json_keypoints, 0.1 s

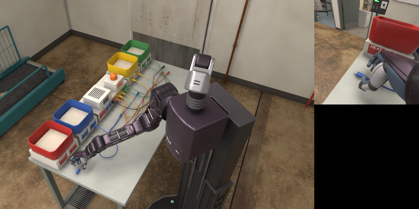R 450 -353 28, 38 28 -88, 60 -80 0, 16, tips 14 20 90, 14 59 91, 5 37 62, -8 33 55, -18 33 50. Base. Camera 511 497 1262, -37 -61 -70, -87 49 4
{"arm": {"points": [405.0, -386.5, 134.0, 439.8, -338.4, 28.2, 461.1, -367.1, 28.2], "thumb": [13.7, 19.5, 90.2], "index": [14.1, 59.0, 91.2], "middle": [5.1, 36.8, 61.9], "ring": [-8.4, 33.4, 54.9], "little": [-18.1, 32.5, 49.7]}, "base": [0.0, 0.0, 0.000]}

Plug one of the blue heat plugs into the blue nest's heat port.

{"arm": {"points": [405.3, -384.2, 115.0, 442.2, -339.1, 9.1, 459.2, -361.9, 9.1], "thumb": [14.7, 24.4, 90.2], "index": [15.1, 54.2, 91.2], "middle": [4.8, 37.0, 61.3], "ring": [-8.4, 33.1, 54.6], "little": [-17.9, 32.5, 49.7]}, "base": [-0.1, -0.1, 0.000]}
